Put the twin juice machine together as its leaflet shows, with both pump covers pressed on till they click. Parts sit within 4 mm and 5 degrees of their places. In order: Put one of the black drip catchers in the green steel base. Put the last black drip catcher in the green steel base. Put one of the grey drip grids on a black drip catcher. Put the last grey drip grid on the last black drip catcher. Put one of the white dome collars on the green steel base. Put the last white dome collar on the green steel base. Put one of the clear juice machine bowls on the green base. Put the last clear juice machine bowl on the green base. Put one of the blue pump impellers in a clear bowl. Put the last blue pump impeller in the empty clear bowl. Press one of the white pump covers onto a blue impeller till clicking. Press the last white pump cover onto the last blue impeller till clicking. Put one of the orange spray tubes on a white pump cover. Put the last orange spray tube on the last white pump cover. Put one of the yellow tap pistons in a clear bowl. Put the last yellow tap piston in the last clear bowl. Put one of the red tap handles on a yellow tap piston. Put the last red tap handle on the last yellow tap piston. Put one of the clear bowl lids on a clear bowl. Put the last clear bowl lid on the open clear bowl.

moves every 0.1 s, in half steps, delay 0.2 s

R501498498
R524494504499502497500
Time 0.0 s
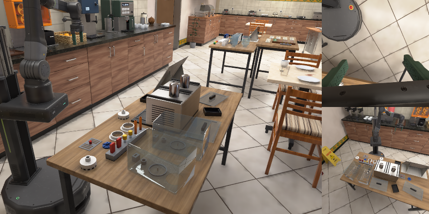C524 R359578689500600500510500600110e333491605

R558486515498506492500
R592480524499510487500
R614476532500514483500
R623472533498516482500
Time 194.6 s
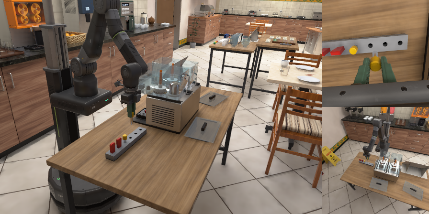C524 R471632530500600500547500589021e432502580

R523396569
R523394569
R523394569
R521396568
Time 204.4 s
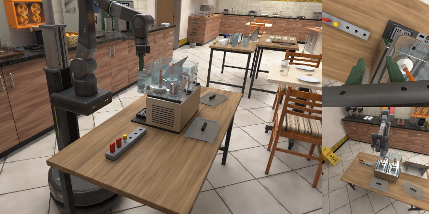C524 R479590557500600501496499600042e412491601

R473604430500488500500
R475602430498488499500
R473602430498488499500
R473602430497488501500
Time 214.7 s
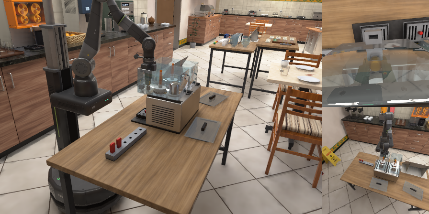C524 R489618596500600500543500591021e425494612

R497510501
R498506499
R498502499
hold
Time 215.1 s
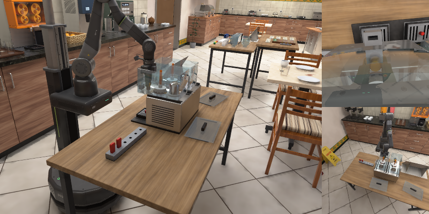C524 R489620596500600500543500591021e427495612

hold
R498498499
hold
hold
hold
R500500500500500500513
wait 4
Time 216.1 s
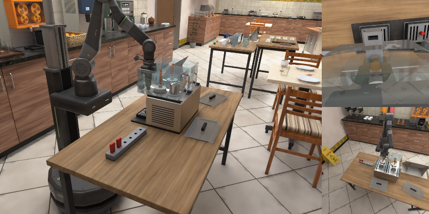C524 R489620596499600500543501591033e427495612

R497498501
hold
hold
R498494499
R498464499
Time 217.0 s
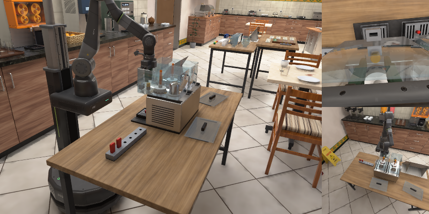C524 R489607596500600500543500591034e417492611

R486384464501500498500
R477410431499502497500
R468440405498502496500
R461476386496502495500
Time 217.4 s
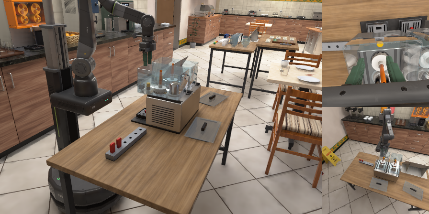C524 R486583588501600500543500590042e402489610

R459502380496502495500
R459522380496502495500
R459534382496500495500
R462552389495500497500
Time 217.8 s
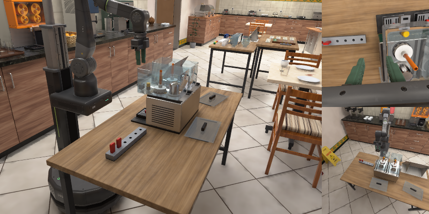C524 R478581563506600498544499590042e400489607

R465568396495502497500
R469584406495502497500
R470594416496500495500
R471602425
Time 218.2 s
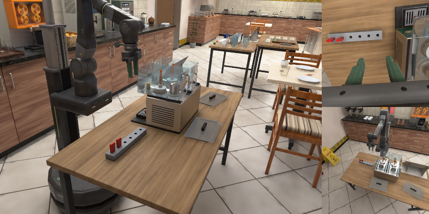C524 R471595541509600496545500589042e408490600

R474606429497502498500
R475608430497502498500
R474606429495502497500
R474606429496500495500
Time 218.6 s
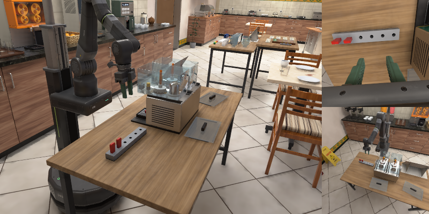C524 R465617525511599495545499589042e420496585

R474606431498500496500
R474604431497502498500
R475598437497502498500
R479580449497500498500
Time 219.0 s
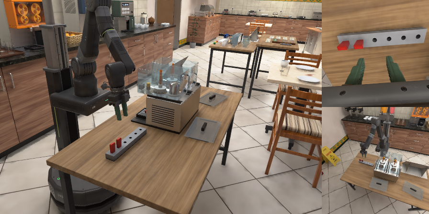C524 R460639510514599493546500589042e429507565

R484558463497500498500
R491530482
hold
hold
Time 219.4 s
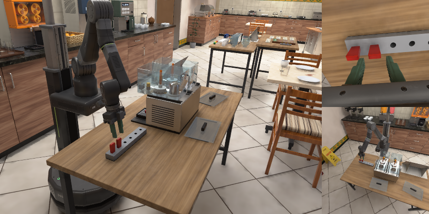C524 R457652501515599492546500589042e433515554

hold
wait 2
R499498504
hold
hold
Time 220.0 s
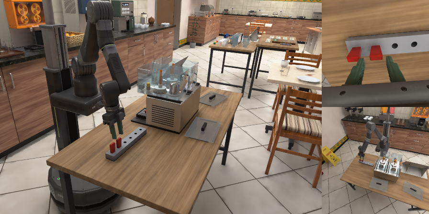C524 R457652501515599492546500589042e433516553

hold
R501514503
R501530503
R499536502
R499530502
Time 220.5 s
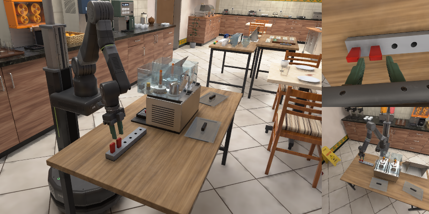C524 R457654501515598492546500589042e435518552

R499516502
hold
hold
R499498502500500500460
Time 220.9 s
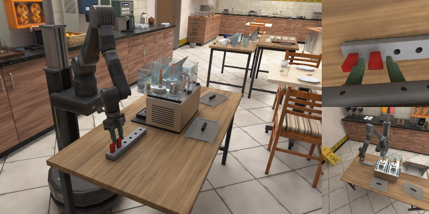C524 R457660501515599492546500589042e436521549

R501498503500500500460
R501498503500500500460
R499498502500500500471
hold
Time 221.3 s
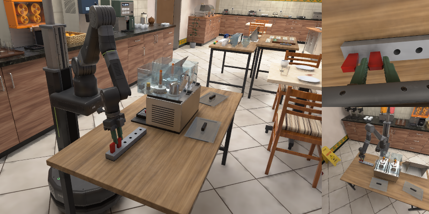C524 R457660501515599492546500589027e436521550

hold
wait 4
R499464504
R499428504
R500410510
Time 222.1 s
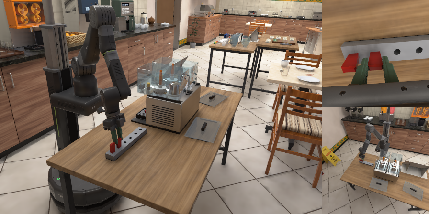C524 R457659501515599492546500589027e435519551

R503410514
R506410523
R510408536
R513404555
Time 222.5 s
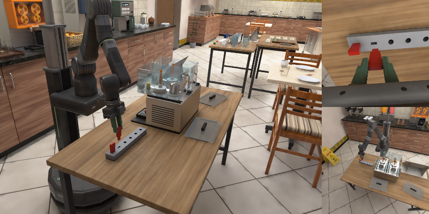C524 R458640503515598492546500589027e428507563

R519400571
R523402583
R526408590
R525412595501498498500
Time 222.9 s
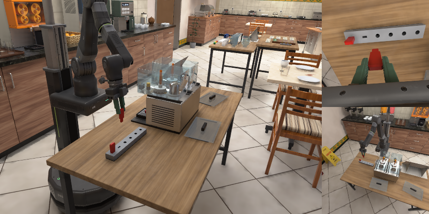C524 R461622514515598492546500589027e421499577

R527412596
R525412595
R528412594
R528412594502498501500
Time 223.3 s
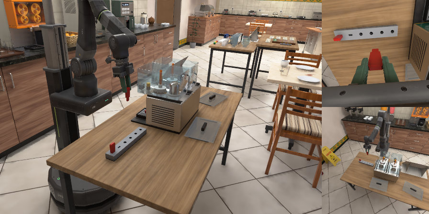C524 R467600536516598491546500589027e405490600

R528412594
R528418597
R530424601
R533434607
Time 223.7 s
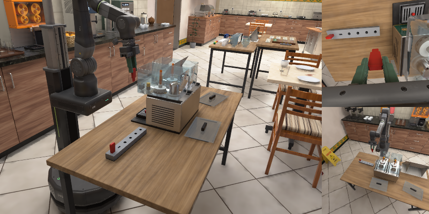C524 R472581556515598491545501589027e391488610

R534448613501498498500
R535464619
R536476624503498499500
R540488626
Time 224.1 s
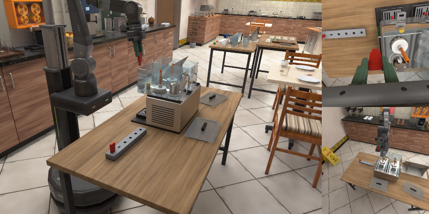C524 R478569577515598491545501589027e385488612

R538496628
R538498628503498499500
R538500625
R538512625
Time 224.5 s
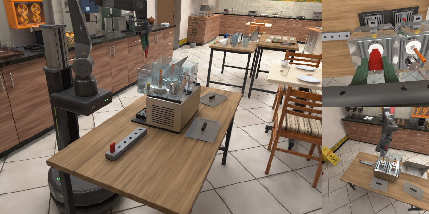C524 R486566607516598491544501590027e388488611

R536526621502498501500
R530548601
R523570576
R514586546
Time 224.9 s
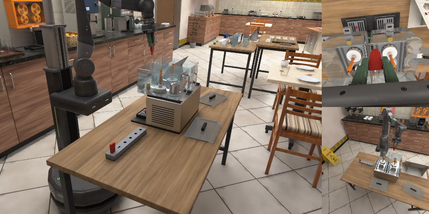C524 R493568630515598492543501590027e397489614

R507596524501498498500
R503600509
R501596503
R500576500
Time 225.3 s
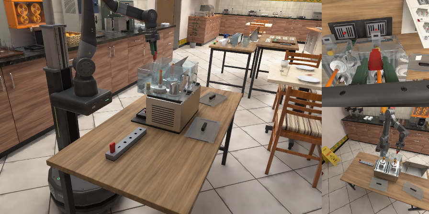C524 R496588642516598492542501591027e409491622

R498550499
R498524499
R498506499
hold
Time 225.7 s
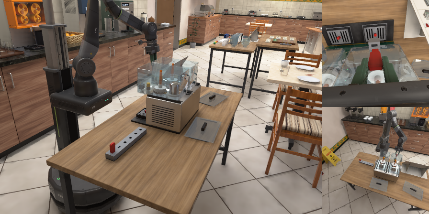C524 R497602642516598492542500591027e415492625

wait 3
R498500496
R499500494
hold
hold
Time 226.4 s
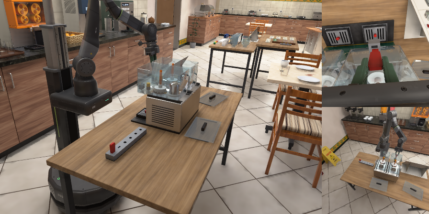C524 R497603642516598492542500591027e415492625

hold
R498502499
R498506499
R498510499
R498510499
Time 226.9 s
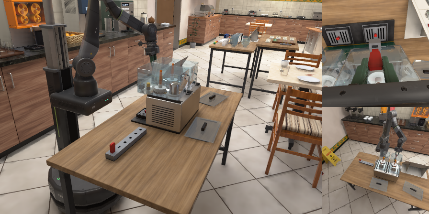C524 R497603642516598492542500591027e415492625

R497510498
R497510498
R498510499
R500510500
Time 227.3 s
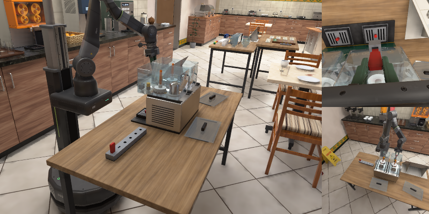C524 R496605642516598492542500591027e416493625

R498510499
R498510499
R498510499
R498510499
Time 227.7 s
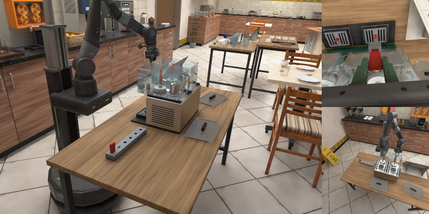C524 R496608642516598492542500591027e418493626

R498510499
R498512499
R498510499
R498506499
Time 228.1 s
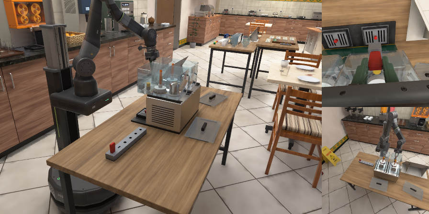C524 R496610642516598492542500591027e419494627

hold
hold
R499502497500500500513
hold
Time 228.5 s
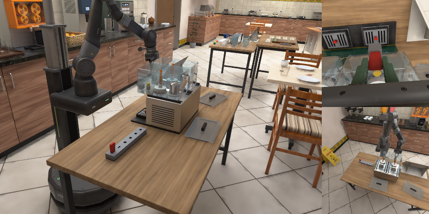C524 R496612642516598492542501591027e420494628

hold
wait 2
R498498499
hold
hold
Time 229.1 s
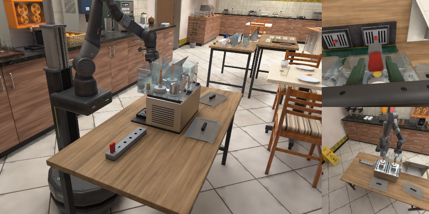C524 R496612642516598492542501591040e420494628

hold
hold
hold
hold
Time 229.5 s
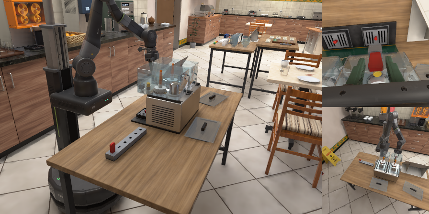C524 R496612642516598492542501591040e420494628

hold
R498462499
R499422497
R496394492
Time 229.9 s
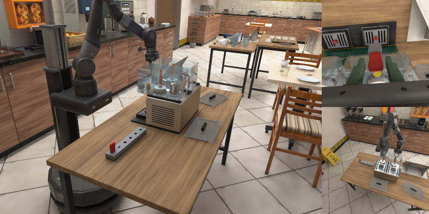C524 R496611642516598492542501591040e418493627

R494386481
R486394454
R477412424499502502503
R468446398
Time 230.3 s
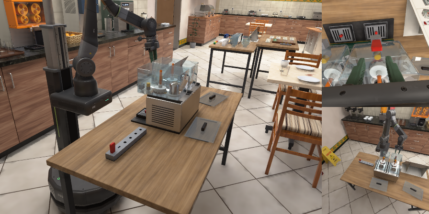C524 R496589639516598492542500591040e405490619

R465478384500502500500
R463498378
R461506376
R461508376
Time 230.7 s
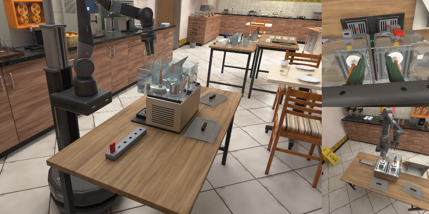C524 R490579620516598492543500590040e395488613

R464510376499502502500
R464512376
R463516378
R463526380
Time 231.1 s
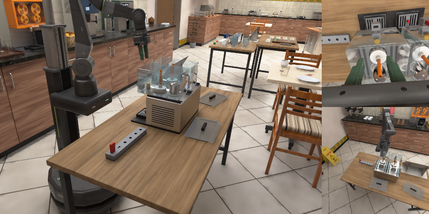C524 R481580590515599493544499590043e388488611

R464540383497502501500
R466554387
R467564393
R468574398
